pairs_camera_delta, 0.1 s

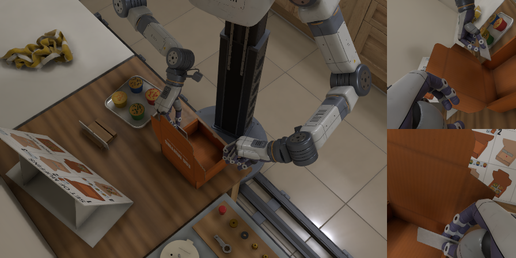R -60 -14 1500, 26 77 59, -75 55 -38, 0, tips 15 40 124, 23 53 125, 6 53 125, -10 42 56, -22 42 51. L 123 99 1312, -43 60 67, 80 60 -2, 24, tips 15 -27 125, 24 -66 125, 6 -66 125, -10 -40 66, -22 -39 60. Base. Camera 2164, 0 -53 -85

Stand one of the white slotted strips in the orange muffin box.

R: position x=+44 y=+35 z=-16 rotation rx=-0.5 ry=+0.5 rz=+1.5 thumb thumb_x=+2 thumb_y=+12 thumb_z=-4 index index_x=-1 index_y=-6 index_z=-2 middle middle_x=+0 middle_y=-6 middle_z=-3 ring ring_x=+0 ring_y=+0 ring_z=+0 little little_x=+0 little_y=+0 little_z=+0 | L: position x=+0 y=+0 z=+0 rotation rx=+0.0 ry=-0.1 rz=+0.0 grip=-1 thumb thumb_x=+0 thumb_y=-1 thumb_z=-1 index index_x=+0 index_y=+0 index_z=+0 middle middle_x=+0 middle_y=+0 middle_z=+0 ring ring_x=+0 ring_y=+0 ring_z=+0 little little_x=+0 little_y=+0 little_z=+0
